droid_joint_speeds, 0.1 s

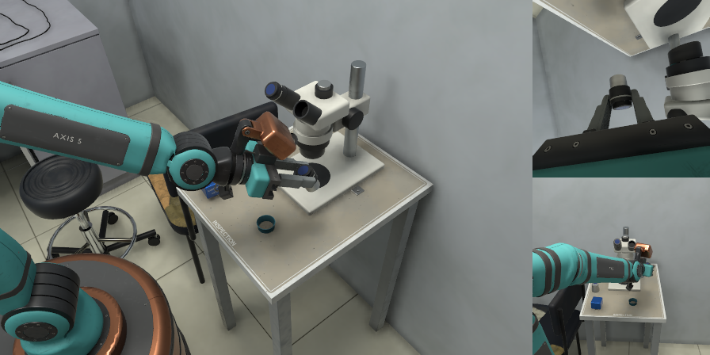R joints -1 -15 136 -18 -8 15, 651 18 174, 92 6 -39, -7 100 -2, 35. Camera 516 -572 777, 7 70 -71, 99 -16 -5

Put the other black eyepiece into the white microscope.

[0.07, -0.19, 0.03, -0.76, -0.58, 0.66, 0.79]
